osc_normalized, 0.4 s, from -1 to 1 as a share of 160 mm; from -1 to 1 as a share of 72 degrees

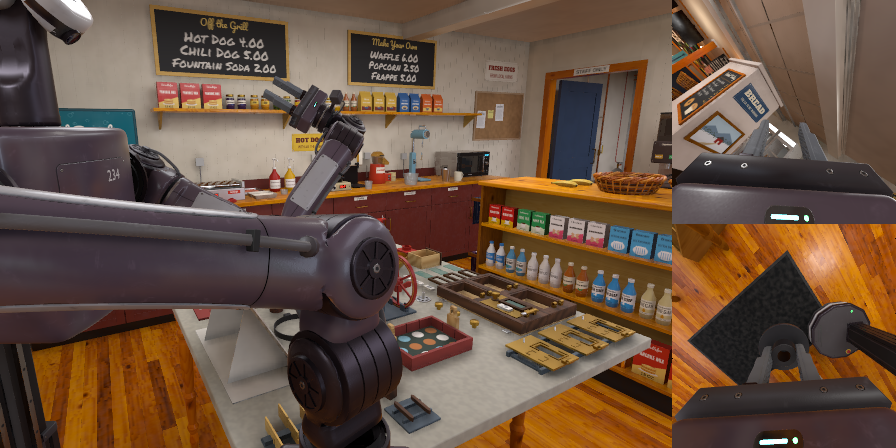R 464 -308 246, 0 0 -100, -100 3 0, 33. L 302 452 721, -86 0 50, 37 69 63, 42. Base. Camera 462 -581 621, -1 98 -22, 100 1 -1

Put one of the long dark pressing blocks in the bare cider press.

[0.000, 0.004, 0.001, 0.000, 0.000, 0.000, 1.00, 0.568, -0.565, 0.194, 0.493, 0.294, 0.064, 0.24, 0.000, 0.000, 0.000]
